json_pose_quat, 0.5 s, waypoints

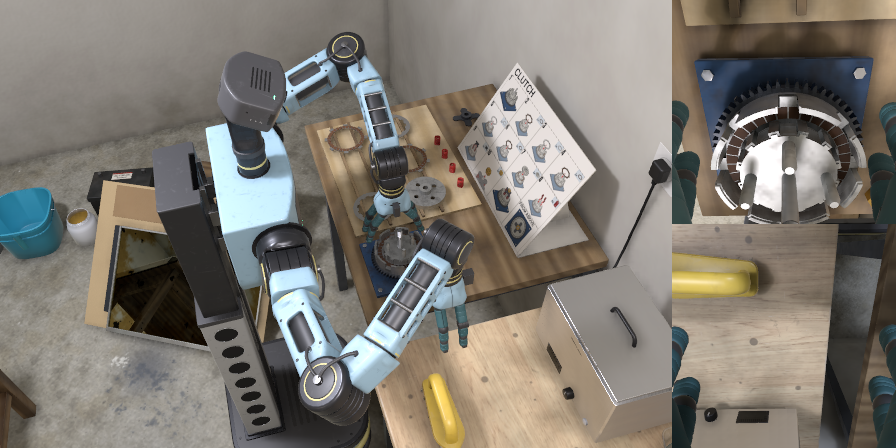R 340 -360 251, 0 0 -100, 0 100 0, 112, tips 19 -66 131, 19 66 131, -19 66 131, -19 -66 131. L 349 6 93, 1 -1 -100, 100 -2 1, 112, tips 19 66 131, 19 -66 131, -19 -66 132, -19 66 132. Base. Camera 70 -996 1335, 9 64 -76, 97 -23 -8
{"right": {"position": [0.340, -0.360, 0.251], "rotation": [0.000, -0.001, -1.000, -0.002], "gripper": 0.112, "thumb": [0.019, -0.066, 0.131], "index": [0.019, 0.066, 0.131], "middle": [-0.019, 0.066, 0.131], "ring": [-0.019, -0.066, 0.131]}, "left": {"position": [0.349, 0.006, 0.093], "rotation": [0.004, 0.714, 0.700, 0.000], "gripper": 0.112, "thumb": [0.019, 0.066, 0.131], "index": [0.019, -0.066, 0.131], "middle": [-0.019, -0.066, 0.132], "ring": [-0.019, 0.066, 0.132]}, "base": [0.000, 0.000, 0.000]}

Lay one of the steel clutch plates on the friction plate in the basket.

{"right": {"position": [0.340, -0.360, 0.252], "rotation": [-0.001, -0.001, -1.000, -0.001]}, "left": {"position": [0.336, 0.150, 0.067], "rotation": [0.001, 0.746, 0.666, -0.003], "index": [0.019, -0.065, 0.132], "middle": [-0.019, -0.065, 0.132]}}
